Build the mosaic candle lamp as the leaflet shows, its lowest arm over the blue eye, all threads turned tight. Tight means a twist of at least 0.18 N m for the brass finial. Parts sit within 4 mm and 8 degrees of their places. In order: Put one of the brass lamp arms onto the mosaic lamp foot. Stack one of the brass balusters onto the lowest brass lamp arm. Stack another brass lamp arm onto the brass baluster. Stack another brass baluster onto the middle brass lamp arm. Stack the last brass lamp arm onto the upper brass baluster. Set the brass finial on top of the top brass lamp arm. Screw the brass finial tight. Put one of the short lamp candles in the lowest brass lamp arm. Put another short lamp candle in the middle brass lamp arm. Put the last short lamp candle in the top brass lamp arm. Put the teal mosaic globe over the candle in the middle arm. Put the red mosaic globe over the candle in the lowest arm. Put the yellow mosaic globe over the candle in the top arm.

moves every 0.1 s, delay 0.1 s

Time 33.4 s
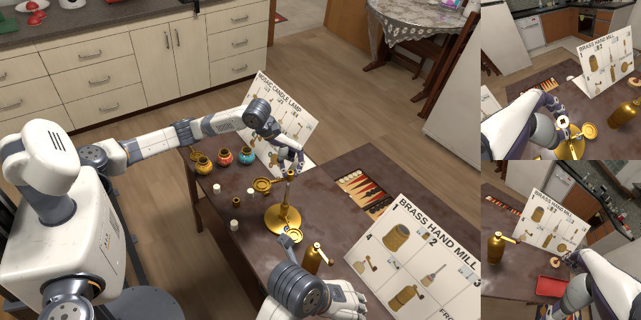C546 R547682317500600500598500521096t515488623i521606624m504606625r487607622l472604602e484683257 L539693423503588453405488472018t515470624i524438625m506436625r490457556l478458550e451692471

L499508499503501504500
L499513498
L500516499501500502500
L500518500
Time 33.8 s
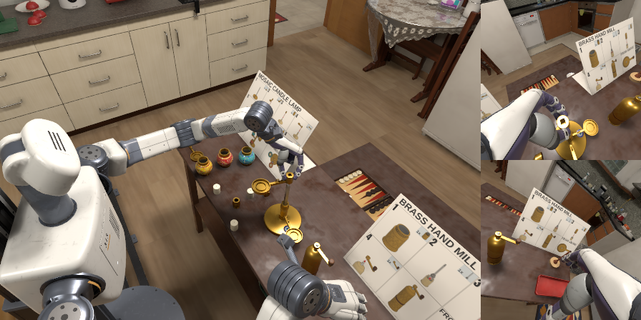C546 R547682316500600500598500521096t515488623i521606624m504606625r487607622l472604602e484683257 L539697423499590456405486473018t515470624i524438625m506436625r490457556l478458550e451693471

L500519501
L499524500
L499529500e491513504
L499533500e490514504
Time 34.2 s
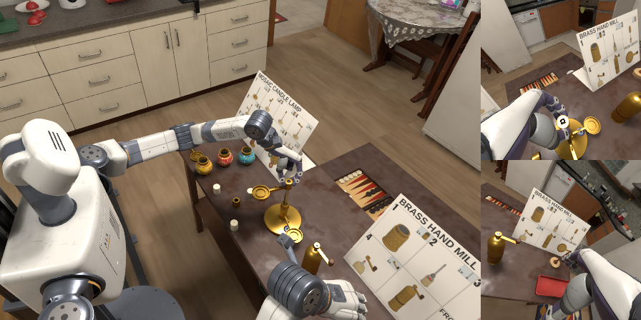C546 R547682317500600500598500521096t515488623i521606624m504606625r487607622l472604602e484683257 L539707423499590456405486472018t515470624i524438625m506436625r490457556l478458550e449698471

L499535500
L500535500
L500532500
L499525500
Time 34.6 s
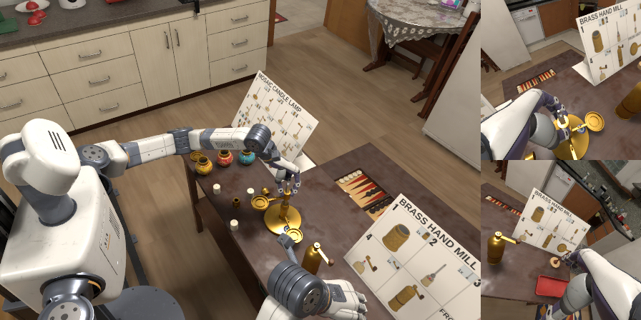C546 R547682317500600500598500521096t515488623i521606624m504606625r487607622l472604602e484683257 L539719423499590456405486472018t515470624i524438625m506436625r490457556l478458550e446702472

L499518500
L499509500
hold
hold
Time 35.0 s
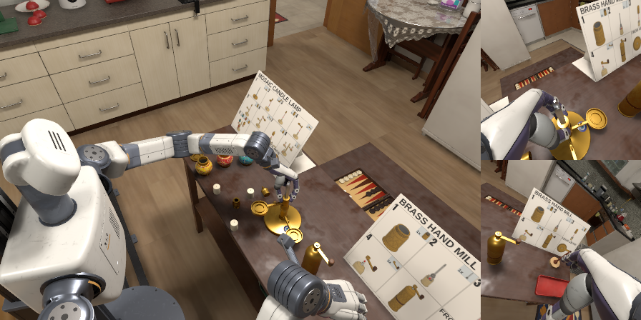C546 R547682317500600500598500521096t515488623i521606624m504606625r487607622l472604602e484683257 L539725423499590456405486472018t515470624i524438625m506436625r490457556l478458550e444706472

L499500500t504482494i498509497m500509497
Lt501494498i499503499m500503499
L500500500t500501500i500499500m500499500
Lt500503500i500497500m500497500
Lt500505500i500495500m500495500
Lt500512500i500487500m500488500r500502504l500502504
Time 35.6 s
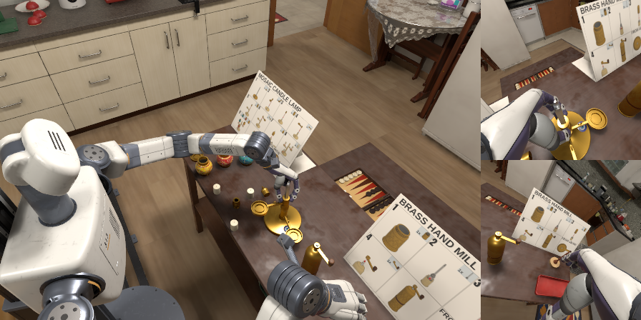C546 R547682317500600500598500521096t515488623i521606624m504606625r487607622l472604602e484683257 L539725423499590456405485472025t515473624i524434625m507433625r490457556l478458550e444706472

Lt500509500i500489500m500490500l500501503
Lt500505500i500494500m500495500r500502507l501502506
Lt500504500l500501502
Lt500504500m500502500r500500504l500500502
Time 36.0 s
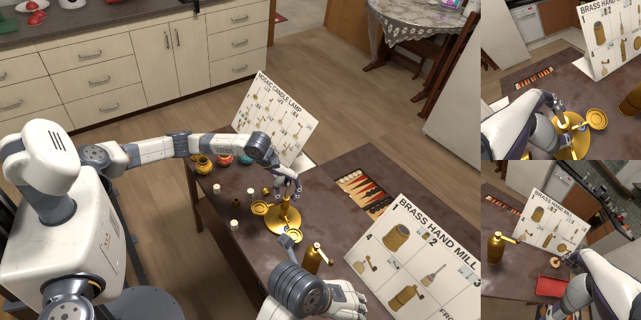C546 R547682317500600500598500521096t515488623i521606624m504606625r487607622l472604602e484683257 L539725423499590456405485472039t515479624i524425626m507424625r490460562l478460556e444706472

Lm500501500r500500502l500500502
Lt500505501r500500502
L499499501t500506501r500500502
L496494507l500500502
L493488514t500507501
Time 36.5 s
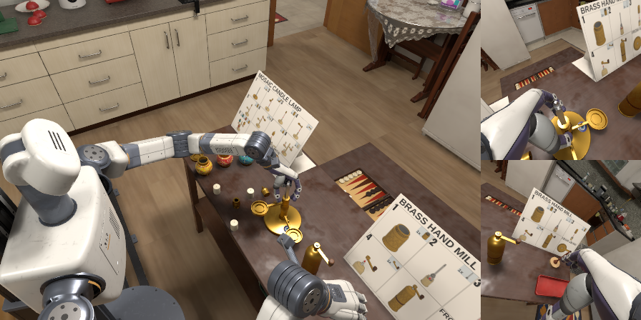C546 R547682317500600500598500521096t515488623i521606624m504606625r487607622l472604602e484683257 L539725424499590456405485472039t516479624i524425626m506425625r490460565l478460558e444706472

L490484520500501499500t499507500l501500501
L488483523500502499500t499501500
L480485526500505498500t500497500
L471487530500507497500t500496500
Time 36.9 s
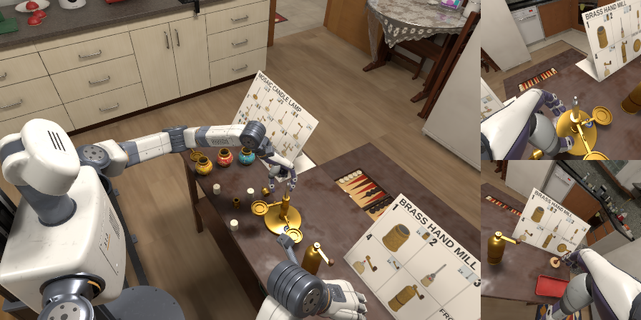C546 R547682317500600500598500521096t515488623i521606624m504606625r487607622l472604602e484683257 L534718433499590456404487475045t515485625i524425626m506425625r490459566l479460559e439704478

L460492534500509495500
L454498534500510495500e446496531
L451509530500510495500
L451518524499510495500
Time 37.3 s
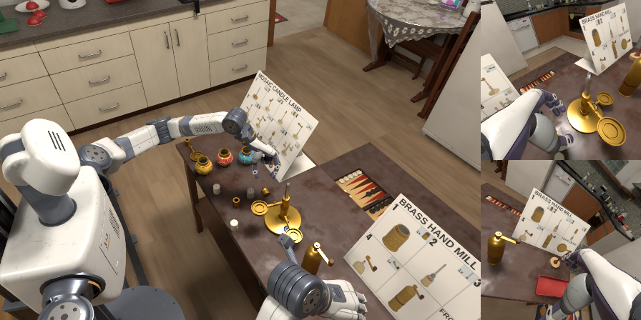C546 R547682317500600500598500521096t515488623i521606624m504606625r487607622l472604602e484683257 L519717444500590456401493486042t515482625i524425626m506425625r490459566l479460559e425703487

L453529515499509496500
L457536508499508497500
L465540500499506498500
L474540494499505498500
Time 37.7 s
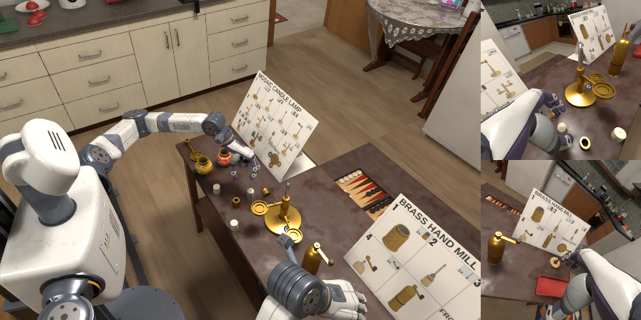C546 R546682317500600500598500521096t515488623i521606624m504606625r487607622l472604602e484683257 L501729450500590456400498497042t515482625i524425626m506425625r490459566l479460559e401701495

L485535490
L493528490
L498516493
hold
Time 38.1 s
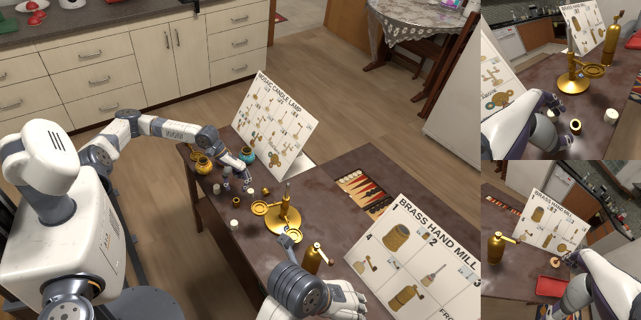C546 R547682317500600500598500521096t515488623i521606624m504606625r487607622l472604602e484683257 L495742446499589455400500501042t515482625i524425626m506425625r490459566l479460559e393702495

hold
hold
L501508497
L502516493
L501521490
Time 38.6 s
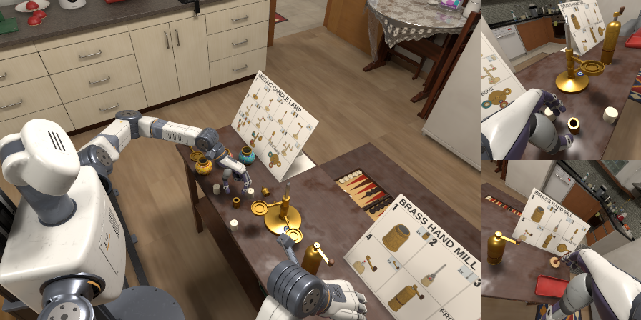C546 R547682317500600500598500521096t515488623i521606624m504606625r487607622l472604602e484683257 L496745445499589455400500501042t515482625i524425626m506425625r490459566l479460559e393704494

L501520490t500495500i500506500m500505500
L500520490499501500500
L500516492t500495500i500506500m500505500
L500510495t500495500i500506500m500505500
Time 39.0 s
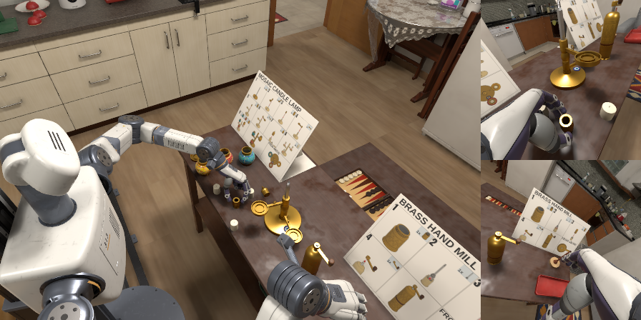C546 R547682317500600500598500521096t515488623i521606624m504606625r487607622l472604602e484683257 L496752441499589454400500501033t515478625i524430626m506429625r490459566l479460559e394707493

Lt500495500i500506500m500505500
Lt500495500i500506500m500505500
Lt500494500i500501500m500506500
Lt500494499i499504499m500503499
Lt501485495i498508497m499506497r500500498l500500498
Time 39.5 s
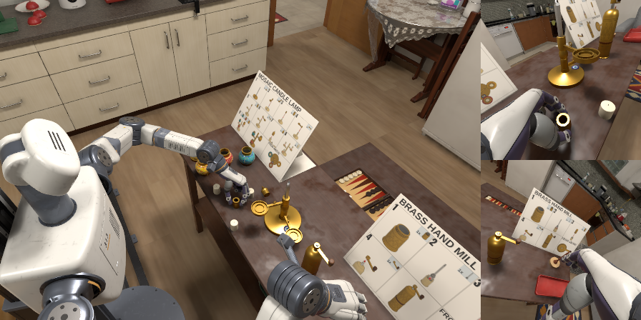C546 R547682317500600500598500521096t515488623i521606624m504606625r487607622l472604602e484683257 L496753441499589454400500502025t515474625i524435626m507434626r490459566l479460559e394708492

Lt502478492i498512496m499509495r500500497
Lt501483495i499509498m500507497l501500497
Li499509497m500507497r500500497
L500494500t501483495r500500497l501500498
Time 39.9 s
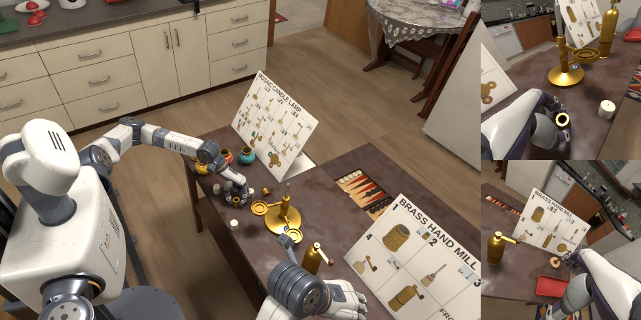C546 R547682317500600500598500521096t515488623i521606624m504606625r487607622l472604602e484683257 L496753441499589454400500502022t515473624i524436626m506435625r490460563l479460557e394708492

L500484500l500500498
L501469499t502483495r500500497l500500498
L503457499
L505448498t503481494i498510497m500509496r500499497l500499498
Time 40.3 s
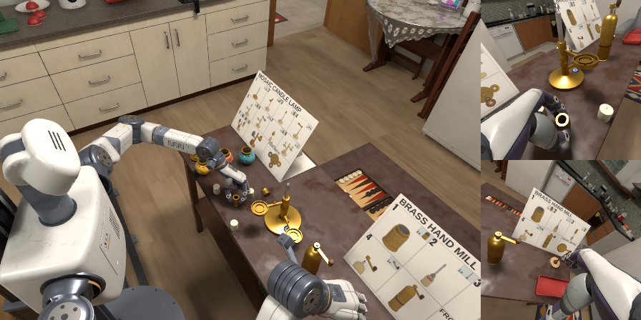C546 R547682317500600500598500521096t515488623i521606624m504606625r487607622l472604602e484683257 L496746440499589454400500502022t515473624i524436625m506435625r490460560l479460554e395705494

L506443498t503478493i498511497m500510496l500499498
L507441496t503477492i498512496m500511496r500499498
L509442496500500500500r500499498l500499499
L513442495l500499499
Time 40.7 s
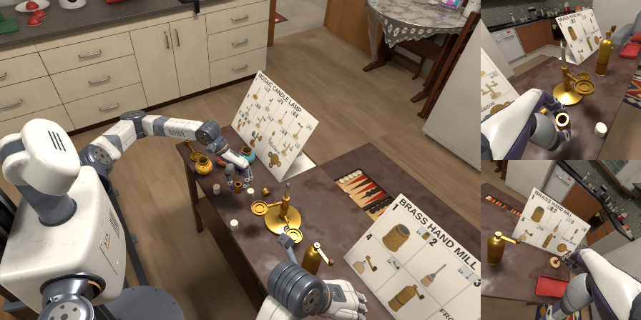C546 R547682317500600500598500521096t515488623i521606624m504606625r487607622l472604602e484683257 L498723439499589454400500501022t515472624i524436625m506435625r490459557l479459552e402701494

L516443494r499499499e536490496
L520446492e542489493
L525447491e546487490
L531452488
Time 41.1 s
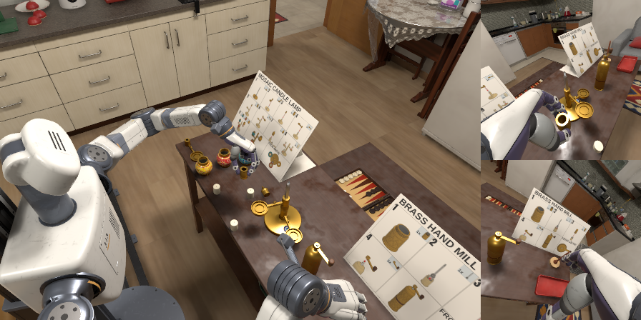C546 R547682317500600500598500521096t515488623i521606624m504606625r487607622l472604602e484683257 L505701437499589454400500501022t515472624i524436625m507435625r490458556l478458551e418697492

L537456486
L542466484
L546477482
L547492481
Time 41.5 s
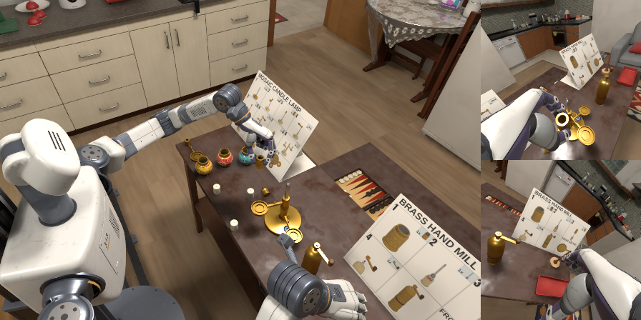C546 R547682317500600500598500521096t515488623i521606624m504606625r487607622l472604602e484683257 L520685431499589454400500502022t515472624i524436625m507435625r490458556l478458551e438691483

L547506482
L539517486
L526522491
L513520495
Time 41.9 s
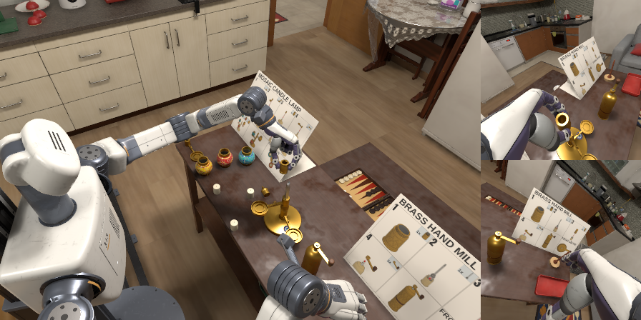C546 R547682316500600500598500521096t515488623i521606624m504606625r487607622l472604602e484683257 L537688424498589454400499502022t515472624i524436625m507435625r490458556l478458551e449691474

L505511498
hold
hold
hold
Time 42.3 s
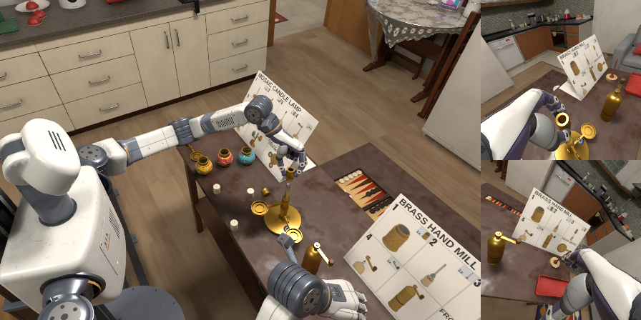C546 R547682317500600500598500521096t515488623i521606624m504606625r487607622l472604602e484683257 L539692423499589454400500502022t515472624i524436625m507435625r490458556l478458551e449692473

L499505500502499499500
L499511500503499499500
L499516499503499499500
L500517500
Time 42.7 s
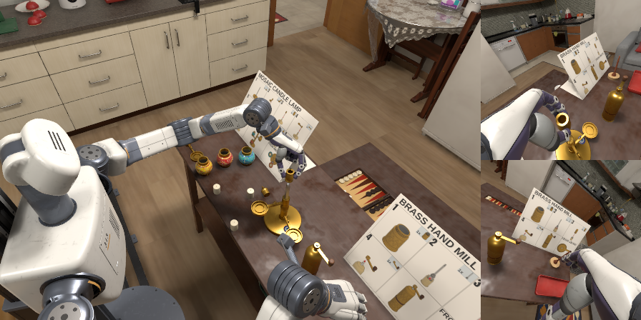C546 R547682317500600500598500521096t515488623i521606624m504606625r487607622l472604602e484683257 L539696423501590457400501500022t515472624i524436625m507435625r490458556l478458551e448694473

L500518500501500500500
L500520500
L500523500
L500528500
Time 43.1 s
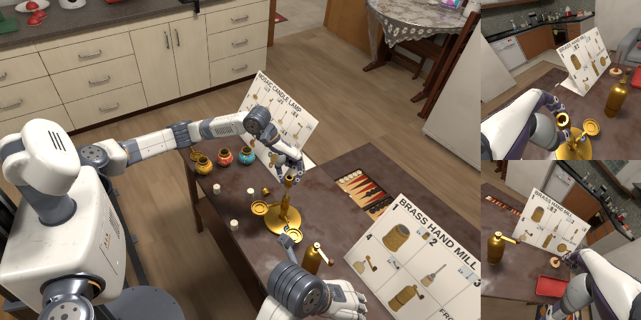C546 R547682317500600500598500521096t515488623i521606624m504606625r487607622l472604602e484683257 L539702423501591458400501501022t515472624i524436625m507435625r490458556l478458551e447697474

L500530500
L500531500
L499525500e492510502
L499518500e493506503
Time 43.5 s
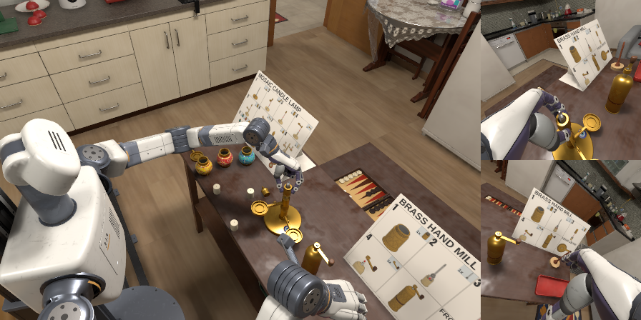C546 R547682317500600500598500521096t515488623i521606624m504606625r487607622l472604602e484683257 L539716423500591458400501501022t515472624i524436625m507435625r490458556l478458551e443704474

L500508500
L500503500
L500501500
hold
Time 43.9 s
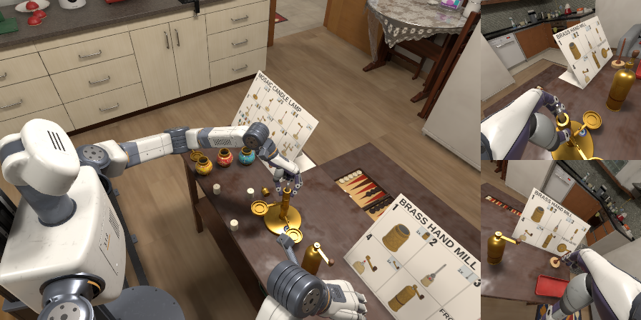C546 R547682316500600500598500521096t515488623i521606624m504606625r487607622l472604602e484683257 L539717423501591458400501500022t515472624i524436625m507435625r490458556l478458551e443704474

hold
Lt501488497i499506498m499506498
Lt500501500i500501500m500501500
Lt500502500i500498500m500498500
Lt500504500i500496500m501496500
Lt500509500i500489500m500490500r500501502l500501501
Lt500509500i499489500m500491500r501503503l500501503
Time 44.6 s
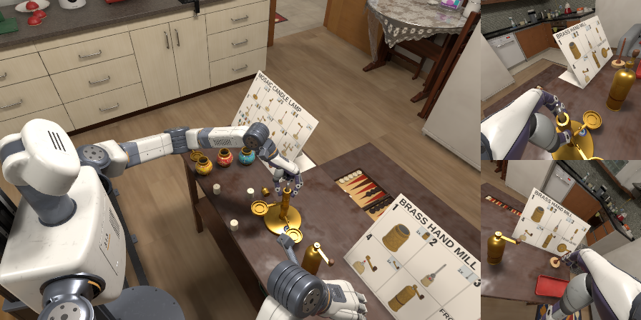C546 R547682317500600500598500521096t515488623i521606624m504606625r487607622l472604602e484683257 L539718423500591458400501500029t515476624i524433625m507431625r490458556l478458551e443704474

Lt500505500i499493500m500494500r500501506l500501503
Lm500499500r500500504l501501506
Li500501500r500501503
Lr500500502l501501504
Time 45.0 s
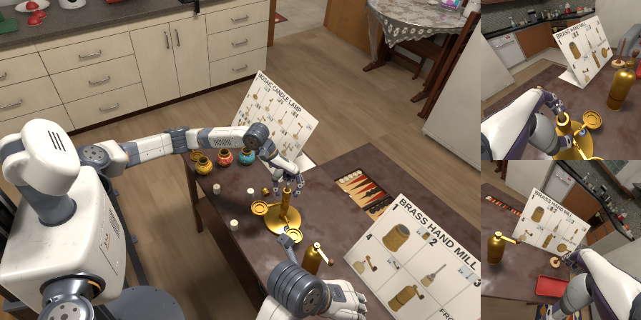C546 R547682317500600500598500521096t515488623i521606624m504606625r487607622l472604602e484683257 L539718423501591458400501500043t515482624i523424625m507424625r490460562l479460557e443704474

L500497504r500500502
L500491511r500500502
L499486519t500498500i500501500m500501500r500500503l500500501
L497484523t500492499i500504499m499504499r500499500l500500499
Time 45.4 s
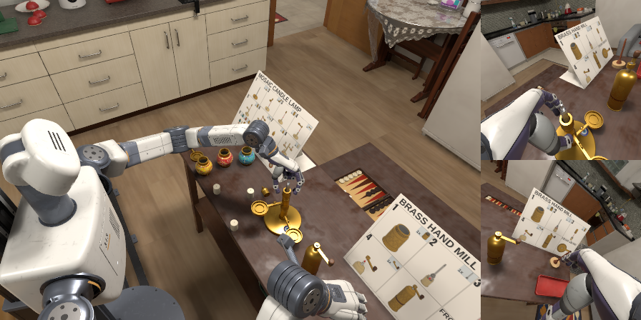C546 R547682317500600500598500521096t515488623i521606624m504606625r487607622l472604602e484683257 L539715427501591458400501501042t515482624i524425625m507425625r490460565l479461559e442703476

L491485528500500499500t500497500i500502500m500502500r500499501l500500501
L483485532500501499500t501491499i500505499m500505499r500499499l500500499
L475486539t500503501i500499501m500499501r500500501l500500501
L469487543500502499500
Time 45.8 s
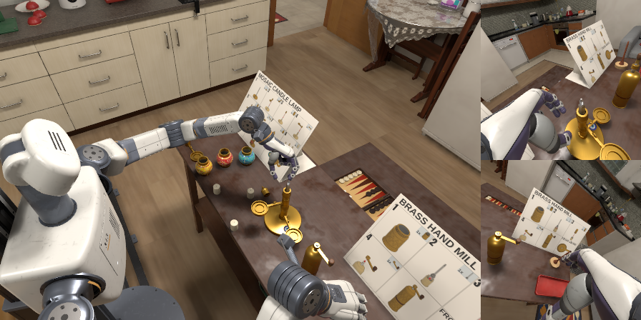C546 R547682316500600500598500521096t515488623i521606624m504606625r487607622l472604602e484683257 L533709440501591458400502501031t516475624i524429625m506429625r490459565l478461559e435700482

L466488544
L465489545499502499500t500502500i500499500m500499500
L464490545
L463492546500502500500
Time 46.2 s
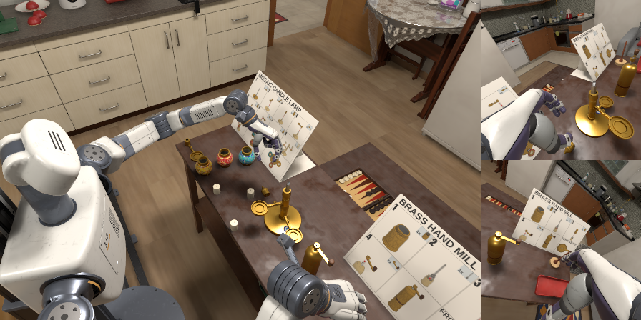C546 R547682317500600500598500521096t515488623i521606624m504606625r487607622l472604602e484683257 L519705457502590457400504503039t515480624i524426626m506426626r490460566l478461560e421698490

L463493545500502500500e460486517
L462494545e459485515
L462497544499501500500
L462498543500501499500
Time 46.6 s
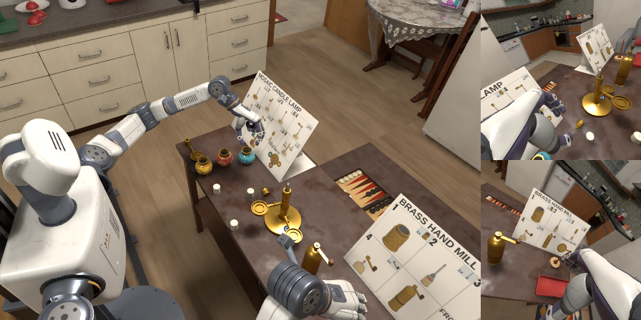C546 R547682317500600500598500521096t515488623i521606624m504606625r487607622l472604602e484683257 L506702473502590457400504505039t515480624i524426626m506426625r490460566l478461560e408694495

L461501544
L461502543500501500500
L460505543
L460508541
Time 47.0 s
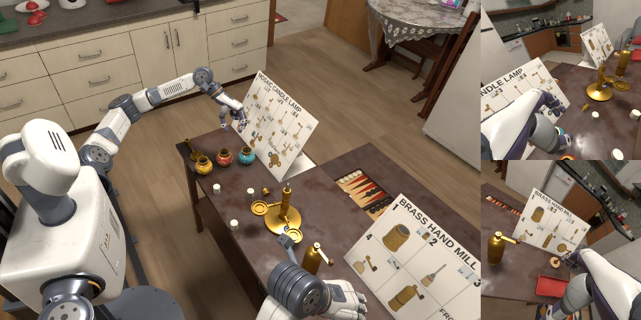C546 R547682317500600500598500521096t515488623i521606624m504606625r487607622l472604602e484683257 L489703492502590457400505506039t515480624i524426626m506426625r490460566l478461560e388686499

L460511540
L460513539
L458515539
L458517538
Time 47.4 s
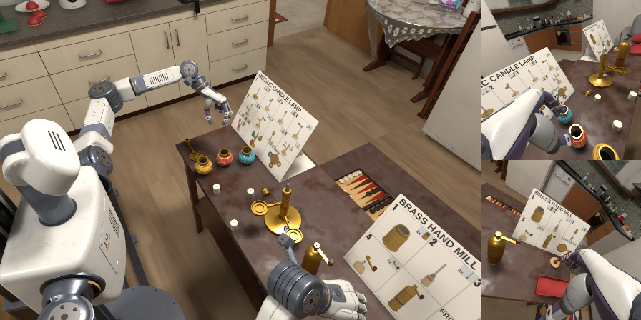C546 R547682317500600500598500521096t515488623i521606624m504606625r487607622l472604602e484683257 L473708508502590457400505506039t515480624i524426626m506426625r490460566l478461560e375670498

L459519537
L459521536500501499500
L460524534499502499500
L460527533499503498500
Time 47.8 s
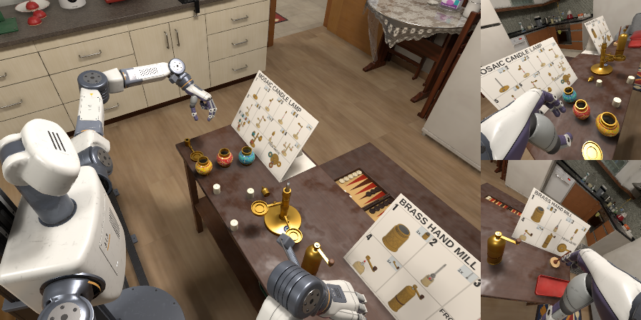C546 R547682317500600500598500521096t515488623i521606624m504606625r487607622l472604602e484683257 L457716523503590457400506507039t515480624i524426626m506426625r490460566l478461560e371662497

L461532530499505498500
L463536527499507497500
L468540520498509496500
L474542512498509495500
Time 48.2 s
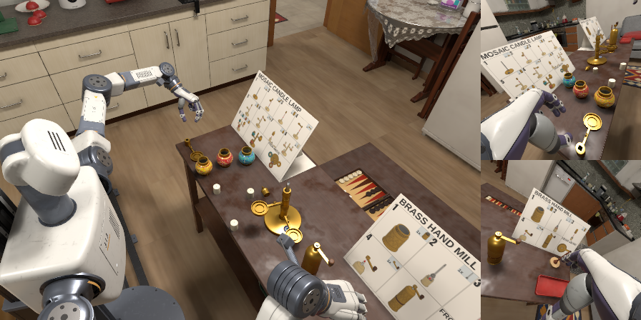C546 R547682316500600500598500521096t515488623i521606624m504606625r487607622l472604602e484683257 L444727533503589455401510514039t515480624i524426626m506426625r490460566l478461560e372667498

L484538502498508496500
L491532495499505498500
L497522493
L499511495500501500500
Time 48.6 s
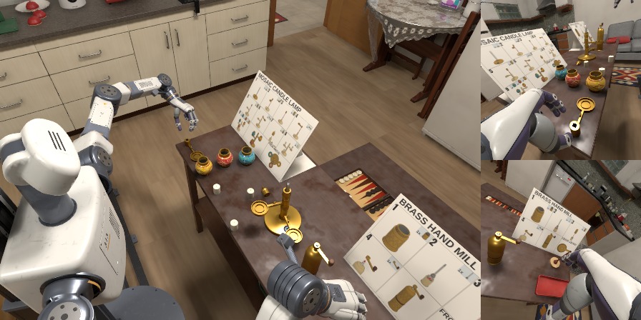C546 R547682317500600500598500521096t515488623i521606624m504606625r487607622l472604602e484683257 L438742533503588453404516522039t515480624i524426626m506426625r490460566l478461560e377678499

L500502498
hold
hold
hold
L502507497
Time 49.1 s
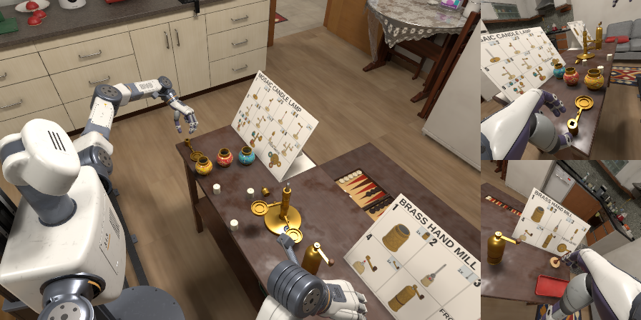C546 R547682317500600500598500521096t515488623i521606624m504606625r487607622l472604602e484683257 L438743533503588452404516523039t515480624i524426626m506426625r490460566l478461560e377678499

L503515493
L503519491
L502518492t500496500i500504500m500504500
L501516492t500495500i500506500m500505500
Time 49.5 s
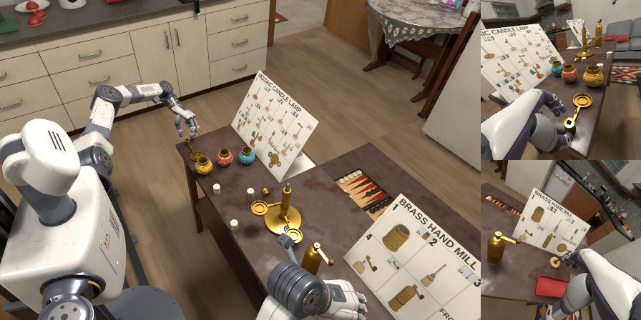C546 R547682317500600500598500521096t515488623i521606624m504606625r487607622l472604602e484683257 L439749530503588452404516523037t515479624i524427626m506427625r490460566l478461560e377679499

L501515491t500495500i500506500m500505500
L500510494t500496500i500506500m500505500
L500505497t500496500i500506500m500505500
Lt500496500i500506500m500505500
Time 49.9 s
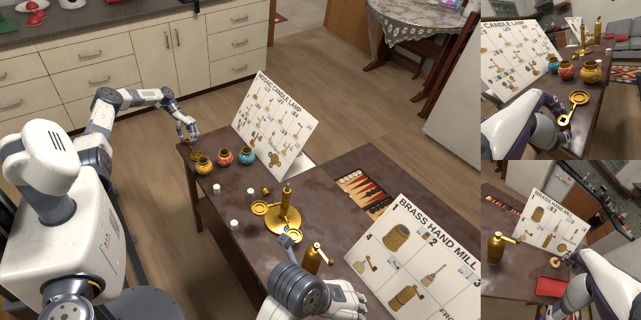C546 R547682317500600500598500521096t515488623i521606624m504606625r487607622l472604602e484683257 L439753527503588452404516523026t515474624i524434626m506433626r490460566l478461560e377681498

Lt500496500i500501500m500505500
Lt500501500i500500499m500506500
Lt500496499i499505499m500502499
Lt501487496i499510497m500505497r500500498l501500498
Lt501481494i499511497m500506496r500500497
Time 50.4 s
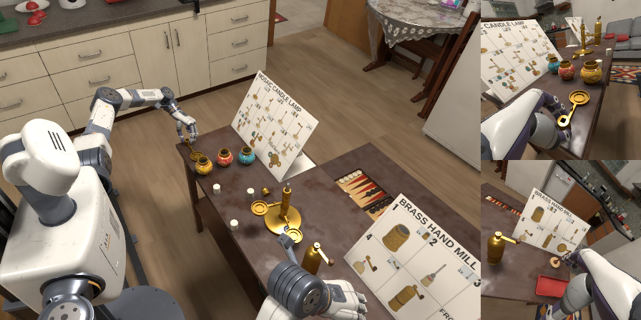C546 R547682317500600500598500521096t515488623i521606624m504606625r487607622l472604602e484683257 L439753527503588452404516523021t515473625i524436626m506437626r490460566l478461560e376681498

Lt501482495l501500497
Lt501482495i498510497m499507497r500500497
Lr500500497l501500497e497503499
Lt501482495i498511497
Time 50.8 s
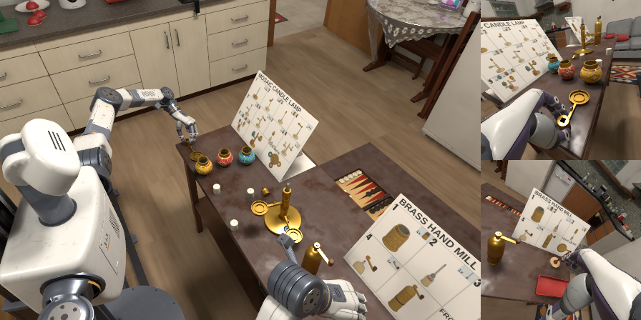C546 R547682317500600500598500521096t515488623i521606624m504606625r487607622l472604602e484683257 L439753527503588452404516523019t515472624i524437626m506438625r490460563l479461557e376681498

Lt502481494m500508497r500500497l500500498e495506498
Ll500500498e495509498
L500500500500500500500t502480494r500499497l500500498e493513497
L500500500i498512496m500509496l500499498e493516497
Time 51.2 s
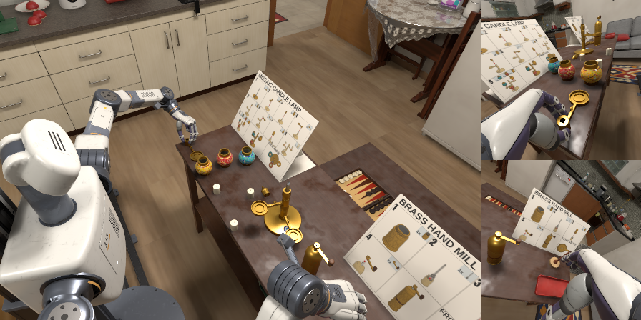C546 R547682317500600500598500521096t515488623i521606624m504606625r487607622l472604602e484683257 L439753527503588453404516523019t515471624i524437626m506437625r490460559l479461554e375683498

Le493518496
Lt503480493r499499499l500499499e494520495
Lt503479493i497512496r499499499l500499499e495520495
Le496523494
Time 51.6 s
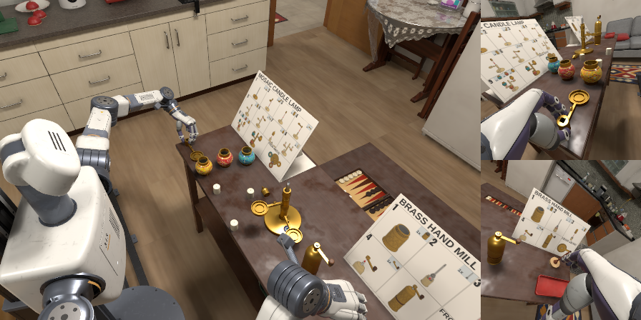C546 R547682317500600500598500521096t515488623i521606624m504606625r487607622l472604602e484683257 L439753527503588453404515523018t515471624i525438626m506437625r490459557l479459552e372692496

Lm500510496r500499499l500499499e498524494
Le500524493
Lr500499499e502524493
Lt502478493e504524493
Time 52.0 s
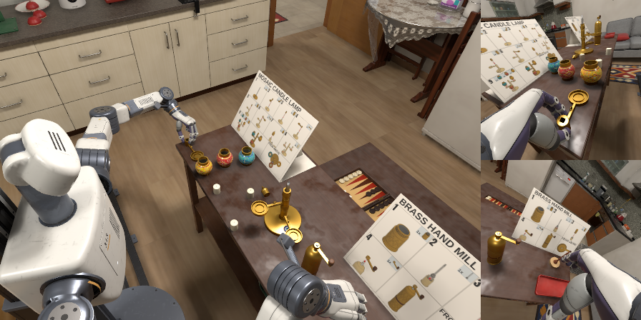C546 R547682317500600500598500521096t515488623i521606624m504606625r487607622l472604602e484683257 L439753527503588453404515523018t515471624i524438626m507438625r490458556l478458551e371699494

Le506524492
Lt502477492i498513495m499510496e508523492
Le510522492
Le512522492
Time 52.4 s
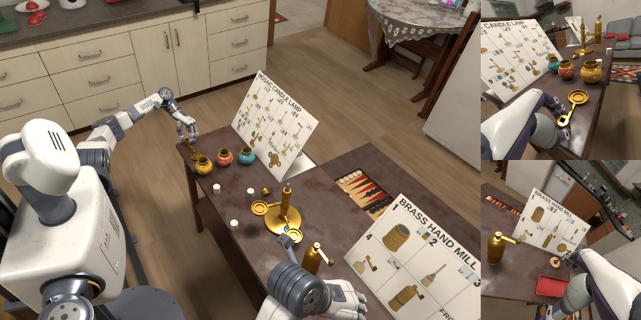C546 R547682317500600500598500521096t515488623i521606624m504606625r487607622l472604602e484683257 L439753527503588453404516523018t515471624i524438626m506438625r490457556l478458551e374710490

Le513520492
L501492499500499500500
L503482497500498500500e499505497
L506473493500494500500
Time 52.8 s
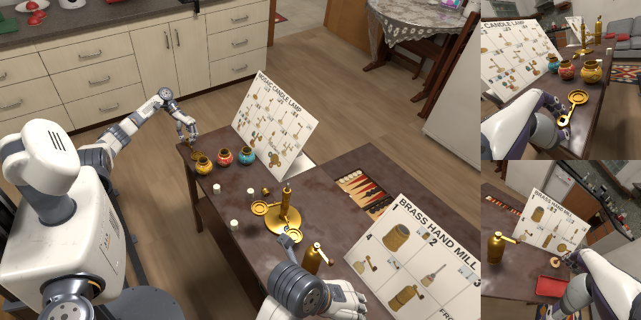C546 R547682317500600500598500521096t515488623i521606624m504606625r487607622l472604602e484683257 L439752527503588453404515522018t515471624i525438626m506438625r490457556l478458551e376715488

L511468487500490500500
L517465481500485500500
L522462475499482499500
L526462471499480499500
